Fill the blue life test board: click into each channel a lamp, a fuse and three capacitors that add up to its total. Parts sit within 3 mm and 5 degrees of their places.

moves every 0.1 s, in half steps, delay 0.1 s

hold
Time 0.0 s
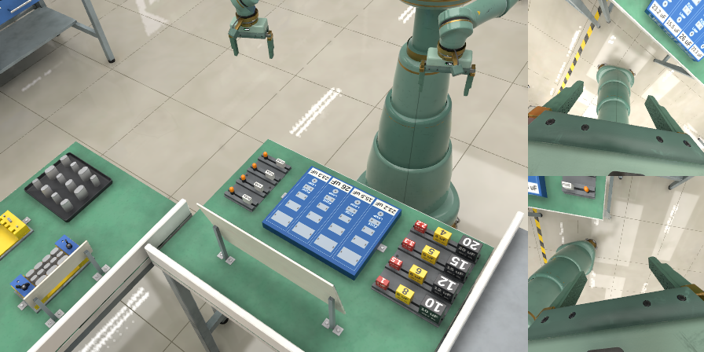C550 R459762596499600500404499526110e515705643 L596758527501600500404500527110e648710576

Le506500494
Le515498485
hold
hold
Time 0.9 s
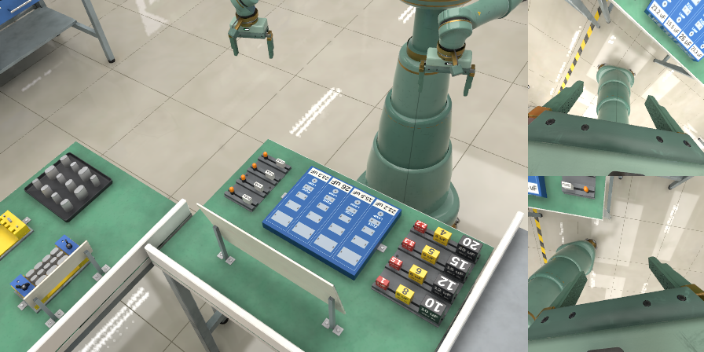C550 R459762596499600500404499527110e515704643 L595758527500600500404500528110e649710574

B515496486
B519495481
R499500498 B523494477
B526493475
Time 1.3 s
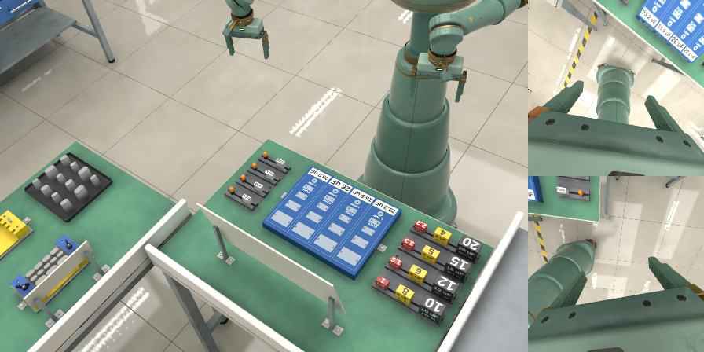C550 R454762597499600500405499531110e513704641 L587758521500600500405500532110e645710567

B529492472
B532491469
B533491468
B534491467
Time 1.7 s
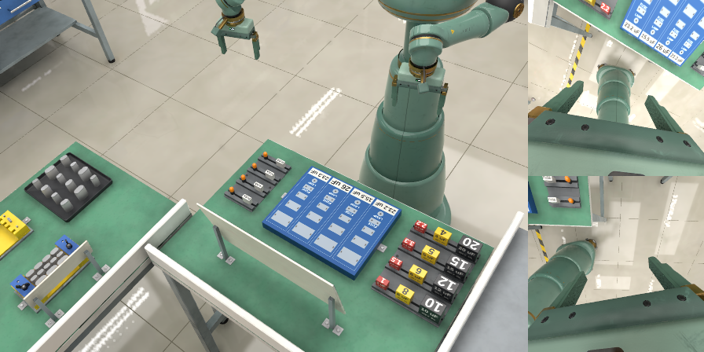C550 R447762599499600500408499539110e509704638 L573758512501600500408500540110e634710553

B534491467
L501498502 B533491467
B532491469
B530492471
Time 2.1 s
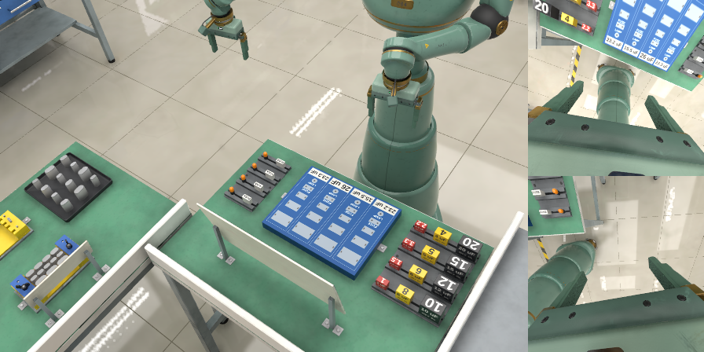C550 R438762601500600500412499548110e504704635 L555758502501600500413500549110e620710538

B527493474
B524493477
B520494481
B516496485
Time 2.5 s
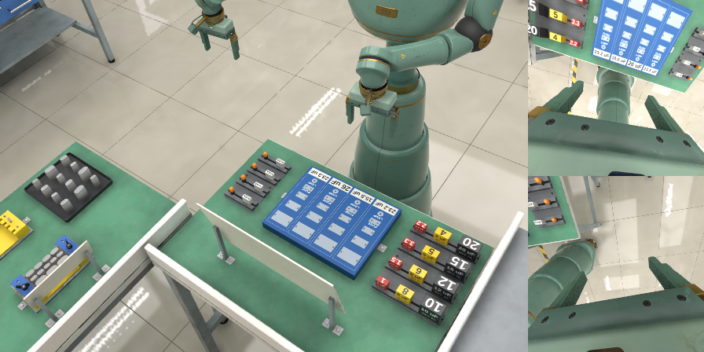C550 R432762604500600500416499554110e500704632 L541758497501600500417500555110e608710526

B511497489
B506499494
hold
hold
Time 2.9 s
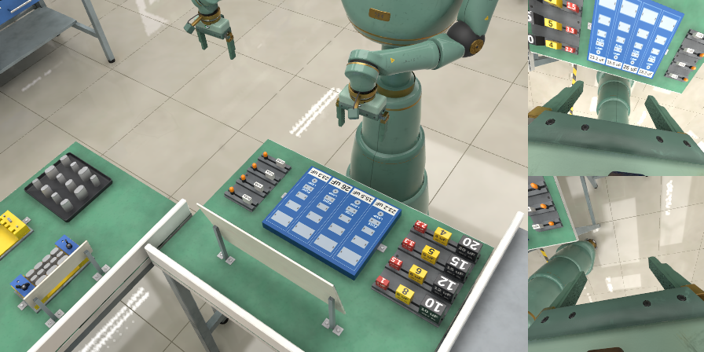C550 R429763605500600500418500557110e498704631 L536758495501600500418501557110e602710522

hold
hold
hold
hold
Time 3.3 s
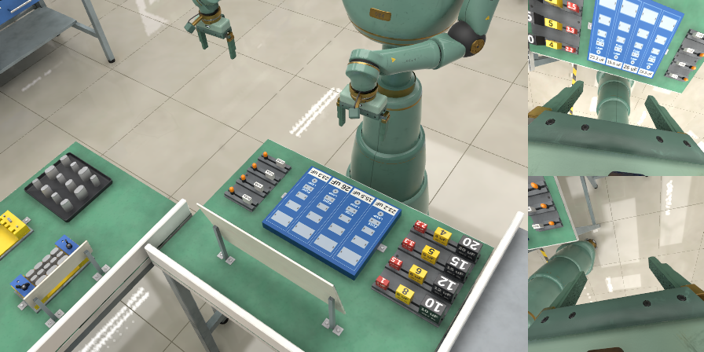C550 R430762605500600500418499557110e498704631 L536758495501600500418500557110e602710522

hold
hold
hold
L496500496499504501500
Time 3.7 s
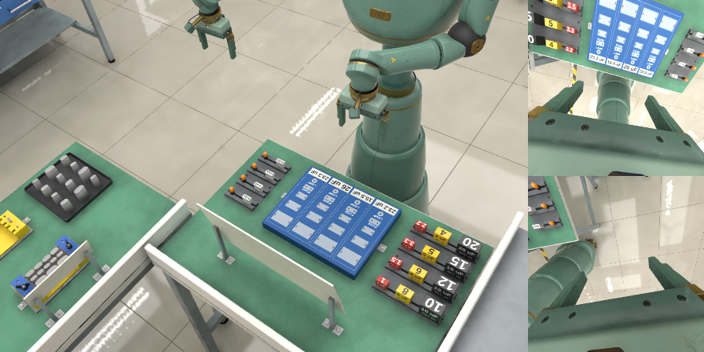C550 R430762605500600500418499557110e498704631 L536758495501600500418500557110e602710522

L491502486499512504500e508494464
L489504477497522506500e519488434
L495510463499528507500e526480411
L509516451502530504500e533468395
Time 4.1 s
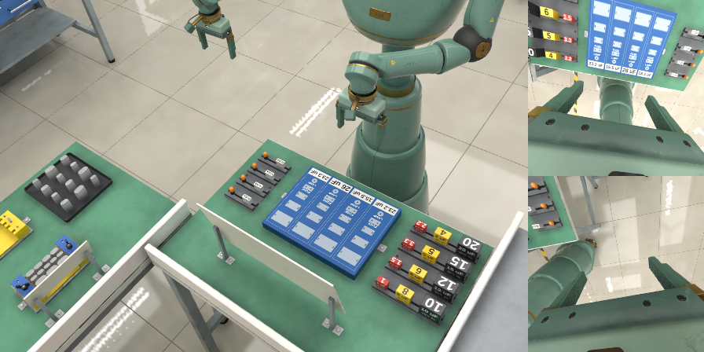C550 R430762605500600500418500557110e498704631 L534758492498600499425499566110e604709515

L530520433501528501500e540452380
L556524413503522497500e551436374
L585522394505514494500e560418376
L611514374505504491500e568406386
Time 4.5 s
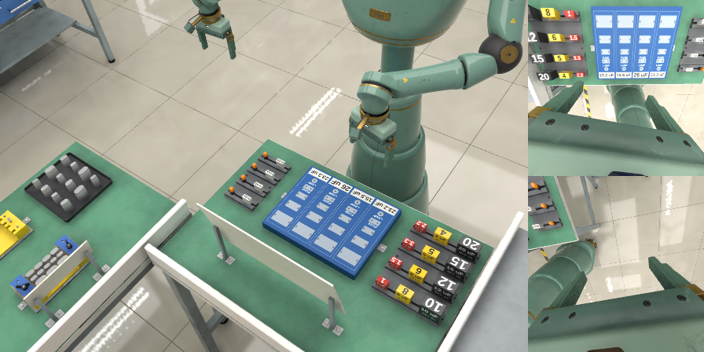C550 R430762605500600500418500557110e498704631 L542763476499600500438499579110e612699491

L627500362504492493500e573400404
L636488361503482497500e577400424
L632478371500476500500e575404446
L623472387499472501500e567416464
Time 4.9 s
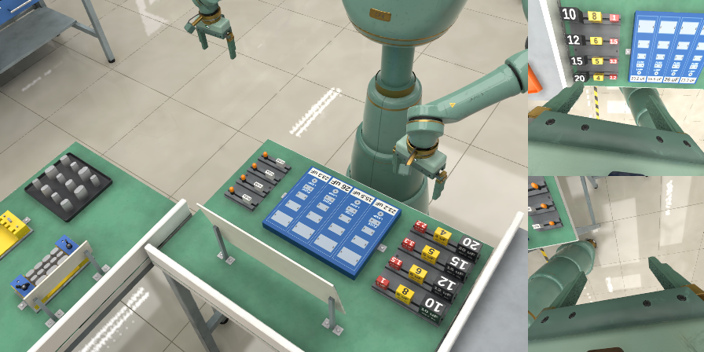C550 R430762605500600500418499557110e498705631 L569763448502600502432500574110e627679471

L600472413497476503500e553436477
L575476438497482503500e538458488
L541486467499490501500e521476495
L516494488
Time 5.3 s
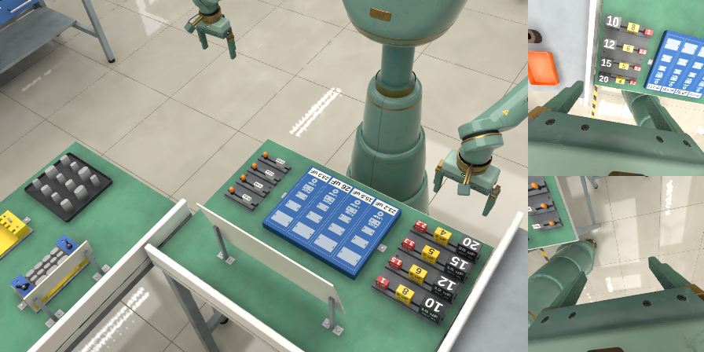C550 R430762605500600500418499557110e498704631 L588758431500600501422499562110e638665465

L503498497499498499500
L500498500
hold
R503498497
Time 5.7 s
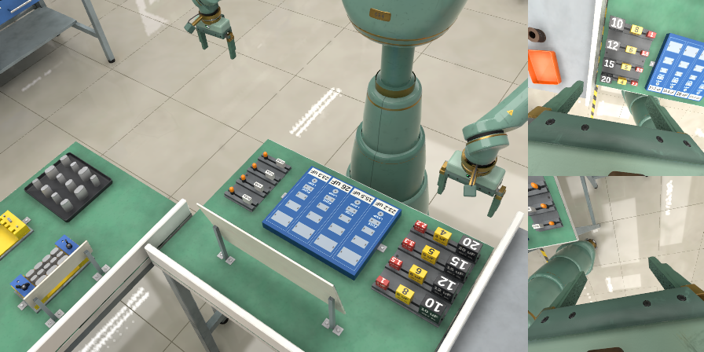C550 R430762605500600500418499557110e498705631 L589758430500600500421500561110e639664465

R510498480
R519500458500502500500
R528500433
R537500417500502500500
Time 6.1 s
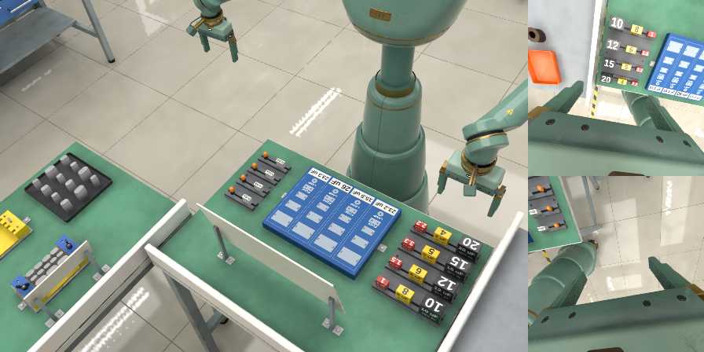C550 R433762599500600500418499557110e499706629 L589758430500600500421500561110e639664465

R539498409
R539498412500502500500
R539498412
R539498412499502499500
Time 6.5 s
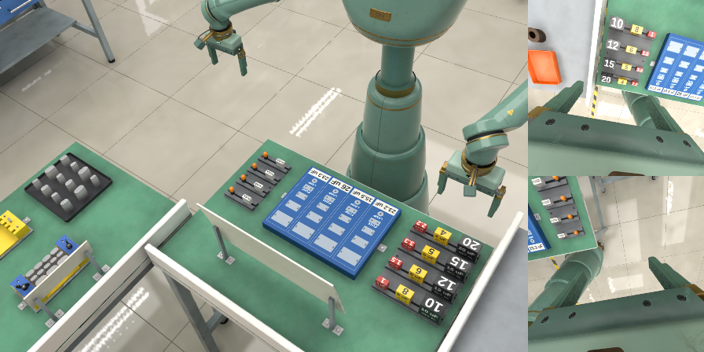C550 R441762580499600501419499558110e502709620 L589758430500600500421500561110e639664465

R541498410
R541498410500502500500
R539500412
R541500410
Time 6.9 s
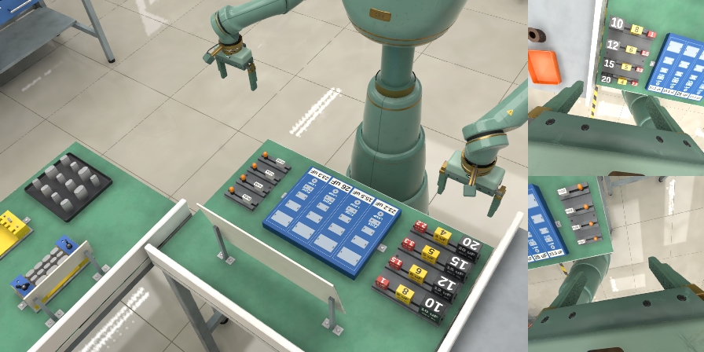C550 R449762561500600501420499560110e505711608 L589758430500600500421500561110e639664465

R541498410499502499500
R538498416
R530498430500502500500
R523498451
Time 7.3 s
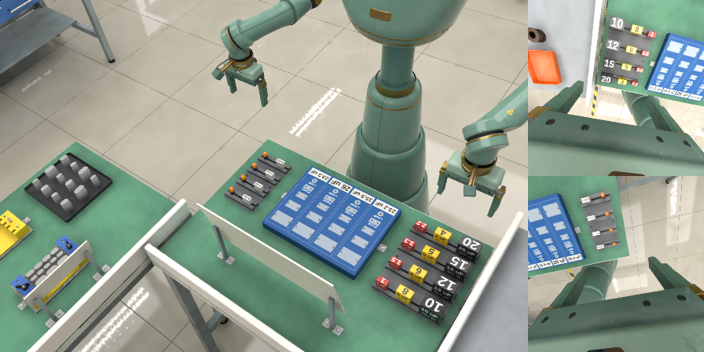C550 R457763543500600501421500561110e507712596 L589758430500600500421500561110e639664465

R511498475
R504498493
hold
hold
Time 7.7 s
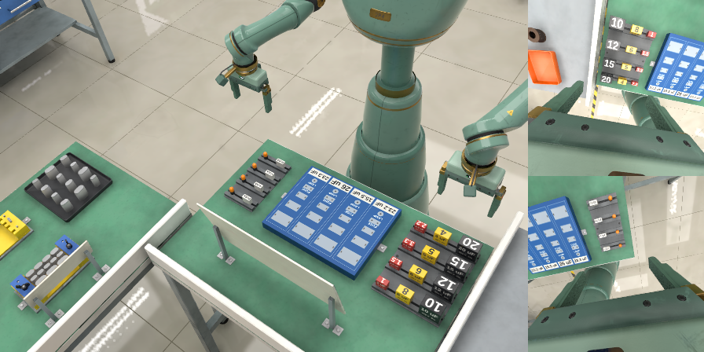C550 R460762538500600501421500561110e508711591 L589758430500600500421500561110e639664465

hold
hold
R500504500 L500502500
R499512501e503510500 L500512500e503518505
R499522501e503524500 L500524503e505536507
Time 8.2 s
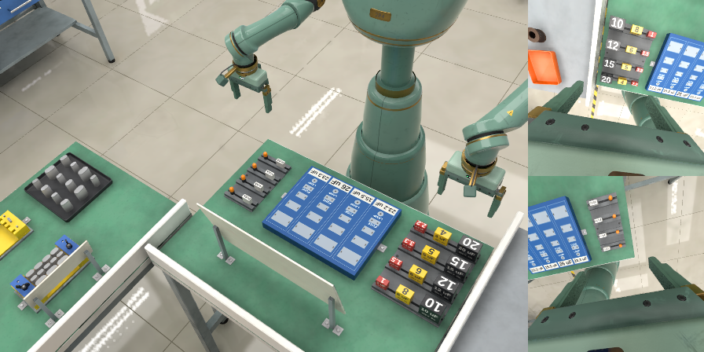C550 R460763538500600501421500561110e508711591 L589758430500600500421500561110e639664465

R501534501e503538500 L500534503e507548507
R501544501e501544501 L500542500e505554507
R500554500e499544504 L500554500e500560508
R500552500e497542503 L500552500e499556507
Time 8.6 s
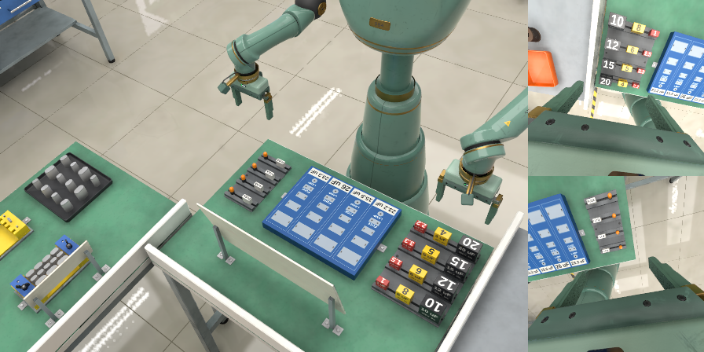C550 R460771538500600500421500561110e508718591 L589767430500600500421500561110e640674466

R500544500e499542501 L500544500e502550504
R500540500e501542501 L500540500e503546503
R500540500e501542501 L500542500e503546503
R500542500e501542501 L500542500e503548503
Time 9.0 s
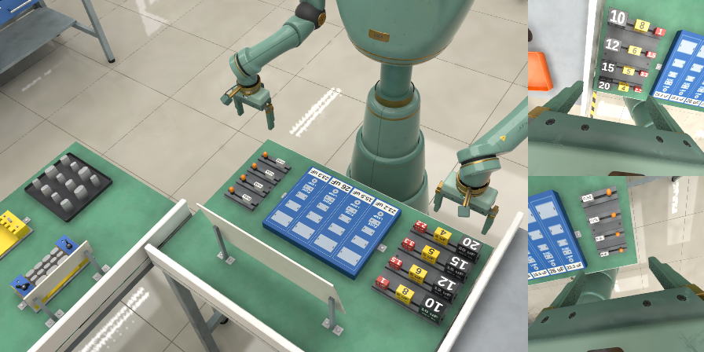C550 R459781538500600501421500561110e508727591 L589777430500600500421500561110e640685467

R500544500e501544501 L500544500e503548503
R499544501e501544501 L500544503e503548503
R501542501e501542501 L501542501e503548503
R501538501e503542500 L500538500e503546503
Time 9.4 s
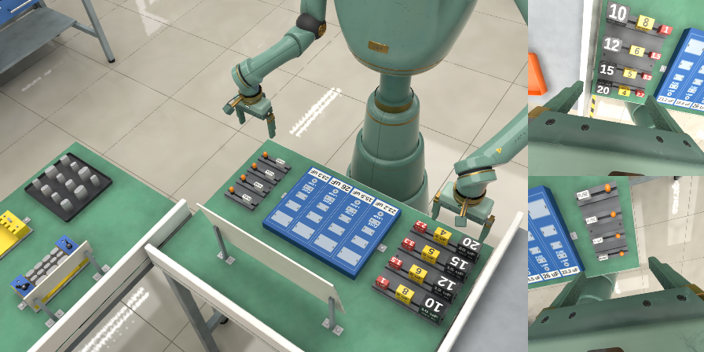C550 R459791538500600500421500561110e508736591 L589786430500600500421500561110e640695468

R500540500e500542500 L500540500e501546501
R500542500e500542500 L500542500e503546503
R500542500e500542500 L501542501e503546503
R500538500e503542500 L499538501e503546503
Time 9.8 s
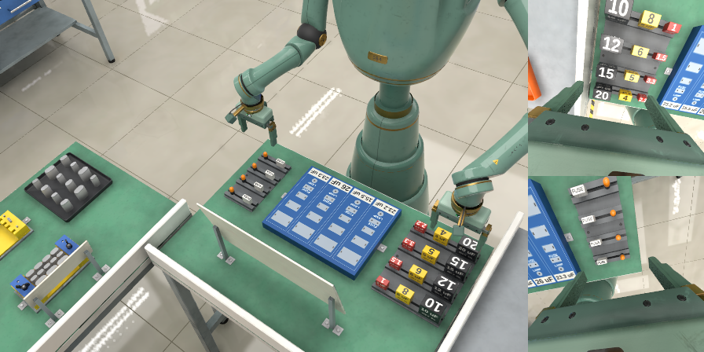C550 R460800538500600501421500561110e508745591 L589795430500600500421500561110e640705468

R500538500e500542500 L500538500e503546503
R500534500e503542500 L500534500e506546503
R499526501e505540497 L500526500e510540501
Re505526497 Le507524501
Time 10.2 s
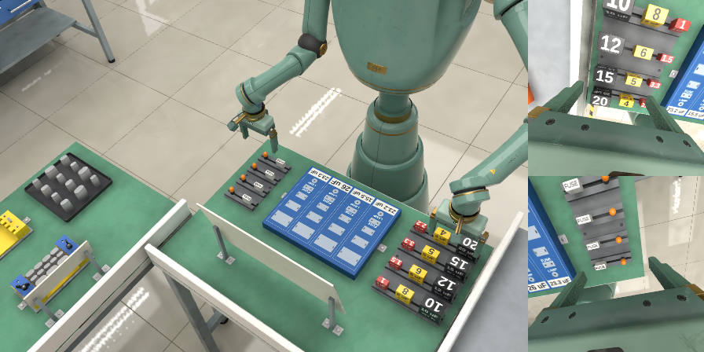C550 R459808538500600500421500561110e508754591 L589803430500600500421500561110e641715469

R500502500 L500502500
hold
R501502501
hold
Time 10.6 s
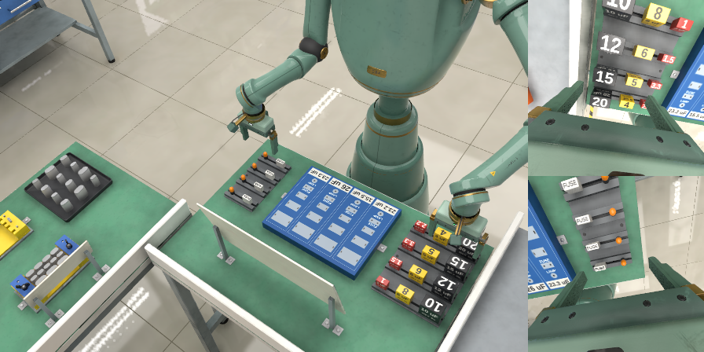C550 R459808538500600500421500561110e509757590 L589804430500600500421500561110e642718469

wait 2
R500498500e503510497 L501498501e506506500
Re507520493 Le510510498
R500498500e511530488 L500498500e512514495
Re512532484 Le514516494
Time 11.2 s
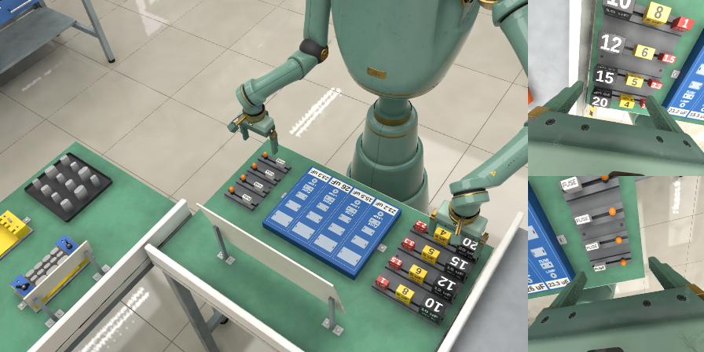C550 R459808538500600500421500561110e509759590 L589804431500600500421500561110e643719469

R499500501e513536482 Le514520494
Re513534479 Le514520494
Re512532478 L499500501e512518495
R500500500e512526481 L501500501e510514495
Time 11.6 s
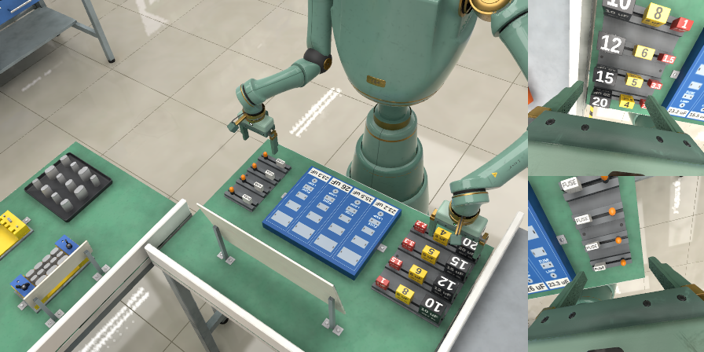C550 R459808538500600500421500561110e512767586 L589803430500600500421500561110e646723467

R501502501e508518485 L501502501e505512497
Re504508493
L500500500
hold
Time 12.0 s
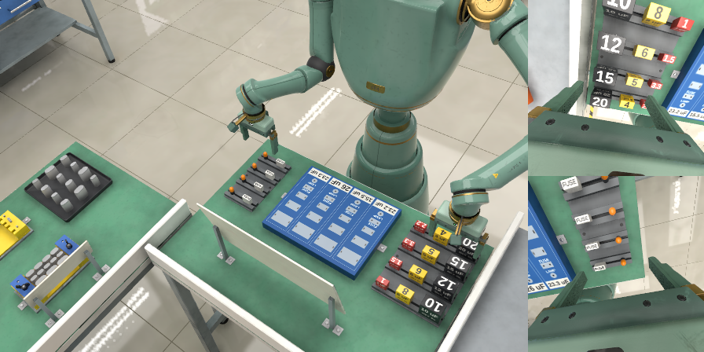C550 R460808538500600500421500561110e513771583 L589804430500600500421500561110e647726467

hold
hold
R498498496499500501500
R492486482495498503500
R484470461489496509500e476498494
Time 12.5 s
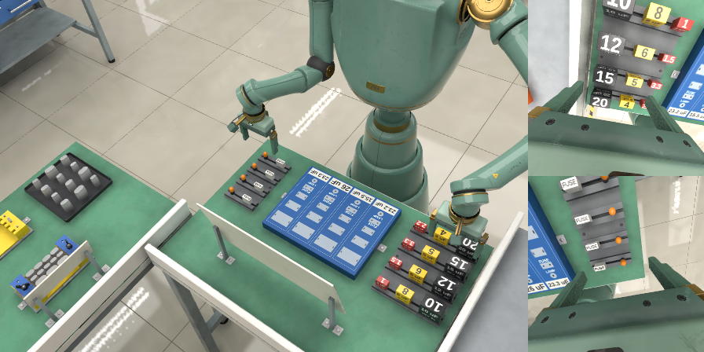C550 R459808537500600500421500561110e513771583 L589804430500600500421500561110e647726467

R477450436482494514500e459494495
R474430415477490517500e443490492
R478412399473486518500e430484488
R486398390470482519500e417478487
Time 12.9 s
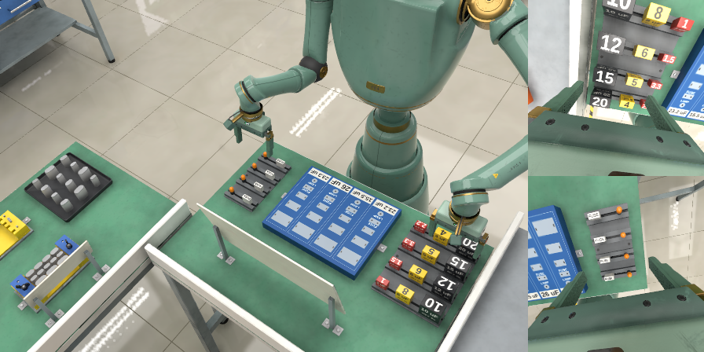C550 R455798525491599489418499557110e506769581 L589804430500600500421500561110e647726467

R498390388468478520500e407468489
R516390396470474519500e400458491
R532398410475472515500e396448496
R545416432482472511500e392438500
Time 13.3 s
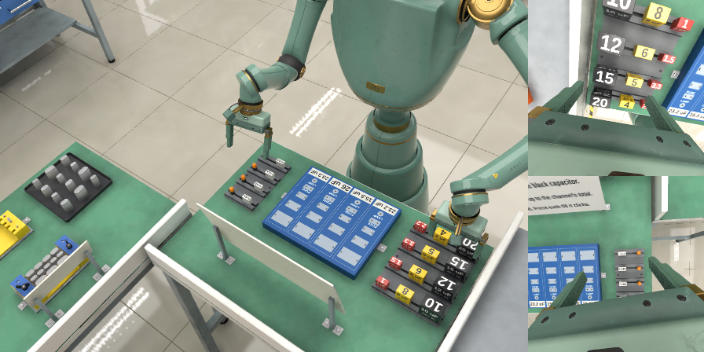C550 R455776502481592466410497544110e487763578 L589804430500600500421500561110e647726467

R549438458489474506500e393428509
R546466488499480501500e398420518
R536490516508486497500e405412525
R524512543517492493500e413408534
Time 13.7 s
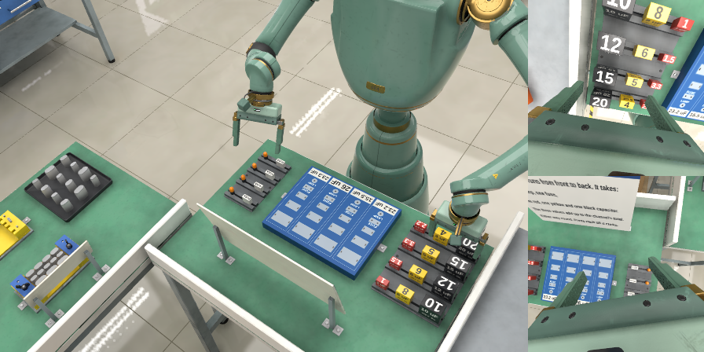C550 R464763492482588457404494529110e465748579 L589804430500600500421500561110e647726467

R506528565522500490500e424410542
R492536584525510487500e436412550
R484538596527520484500e449416554
R478536602529526483500e459422555
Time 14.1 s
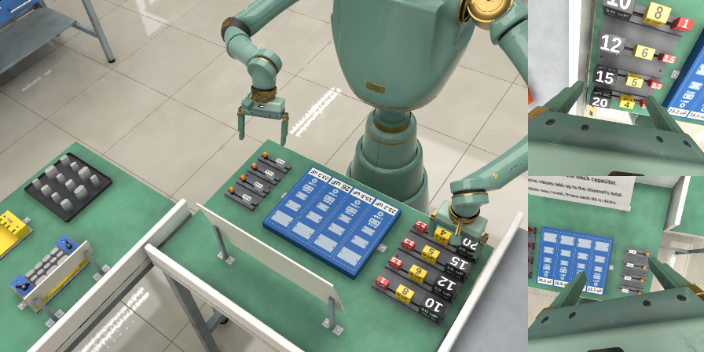C550 R466768504486594470404495529110e449729587 L589804430500600500421500561110e647726467

R477532603527528484500e470432554
R480526597525530485500e479444551
R483520584521530486500e485452546
R490516571516526488500e491464540
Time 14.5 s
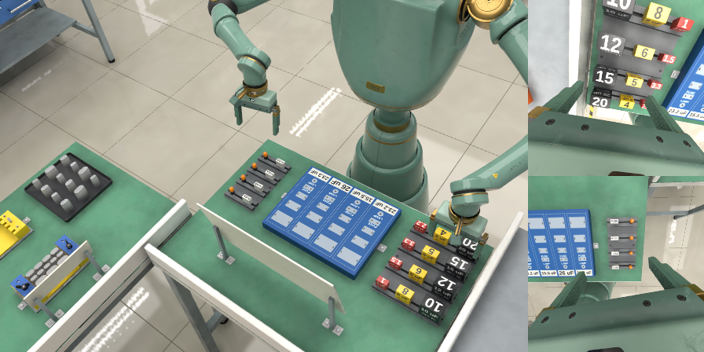C550 R461775525493599490412499547110e442715599 L589804430500600500421500561110e647726467

R494510554512520489500e495474533
R496506537510514492500e497484521
R498502517e499492507
R500500506501502499500
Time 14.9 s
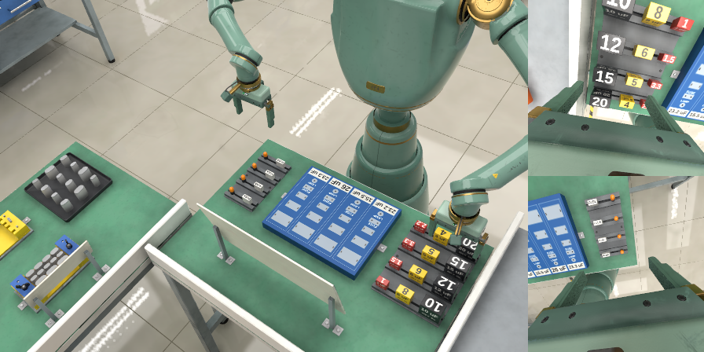C550 R460777537500600499420500560110e441709605 L589804430500600500421500561110e647726467

hold
hold
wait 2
Re499502499 L500498500e503502500
Re497506500 Le504506498
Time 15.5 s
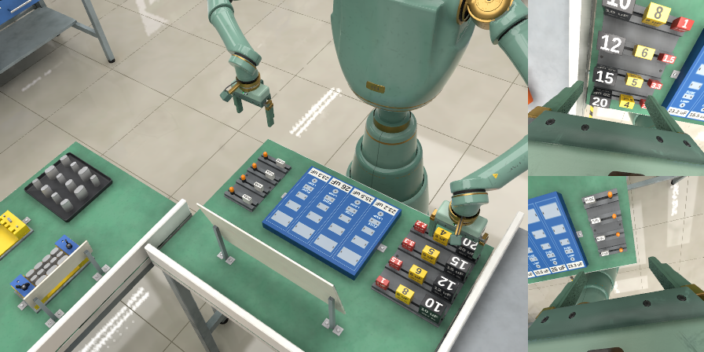C550 R460777538500600500421500561110e441709606 L589804430500600500421500561110e647726467

R499498501e497510500 Le507508498
Re497510500 Le508510497
Re497514500 L500498503e508512497
Re497516500 L501498501e508514497
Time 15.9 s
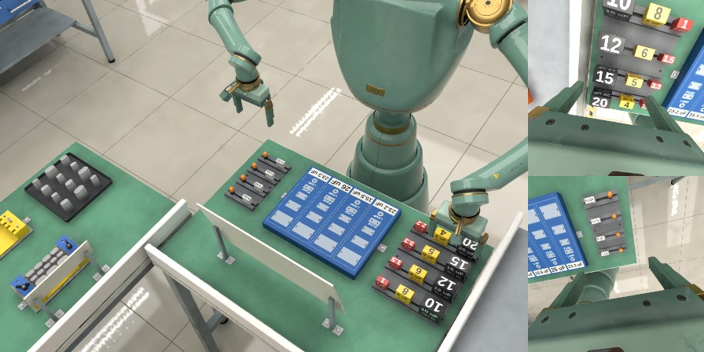C550 R459777538500600500421500561110e440711606 L589804430500600500421500561110e648727466

Re496518502 Le510516495
Re494520500 Le510518495
R501498501e494522500 Le510520495
Re496522499 Le510520495
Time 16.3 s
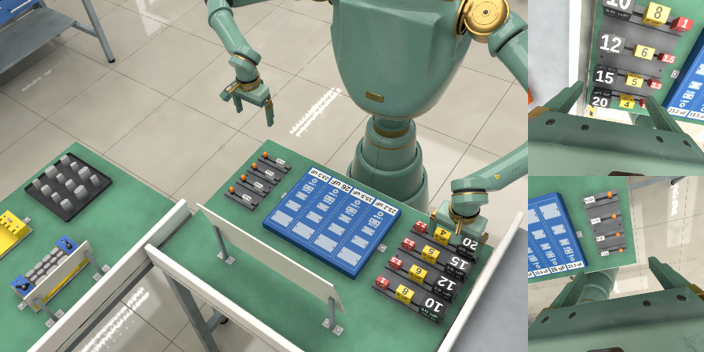C550 R460777538500600500421500561110e440714606 L589804430500600500421500561110e650731465

R499498501501500501500e494522497 Le508520494
Re494522497 L500498500500500500500e508520494
Re494524497 Le508522494
Re494524497 L501498501e508524494
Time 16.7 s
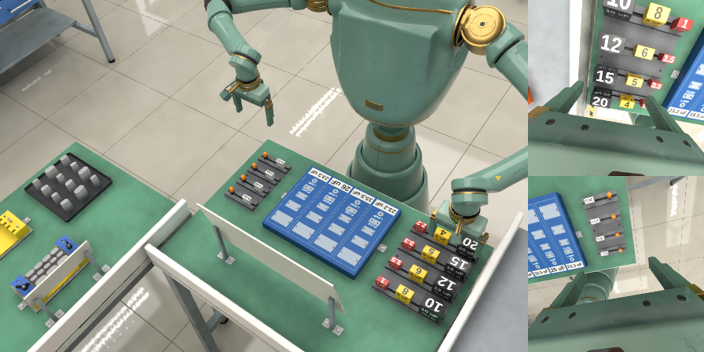C550 R459777538500600500421500561110e438719606 L589803430500600500421500561110e652735464

R501500501e494526497 Le508524494
Re494524497 Le507524493
Re494526497 Le507526493
Re493528496 Le504526493
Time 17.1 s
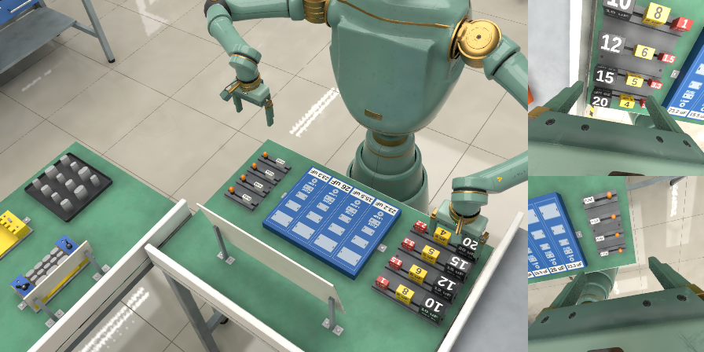C550 R460777538500600500421500561110e437724606 L589803430500600500421500561110e653740463

Re494526495 L500500500e504524493
Re494524495 Le504526493
Re494524495 Le504528493
R499502501e494526495 Le504526493
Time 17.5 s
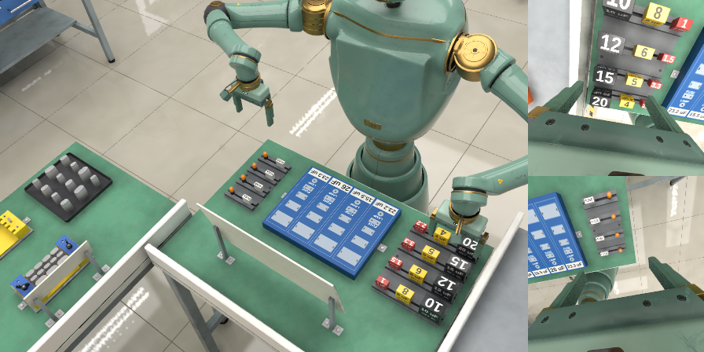C550 R460777538500600500421500561110e436730605 L589803430500600500421500561110e654746461

Re494524495 L501500501e503524494
Re495520493 L501500501e503520494
Re497514495 Le500516494
Re497512495 Le498514496
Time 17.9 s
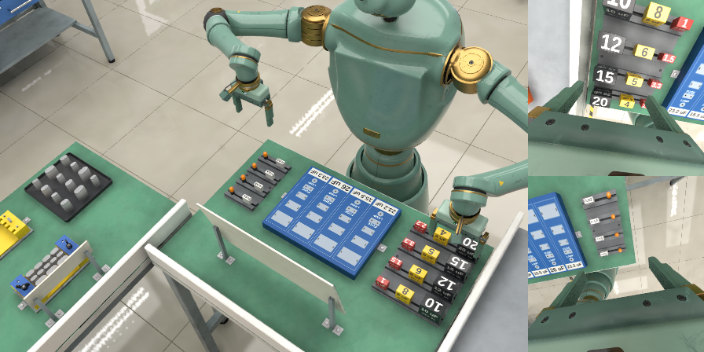C550 R459777538500600500421500561110e435735604 L589803430500600500421500561110e655751460

Re498508496 L500502500e500510497
R500502500 Le500508497
hold
hold
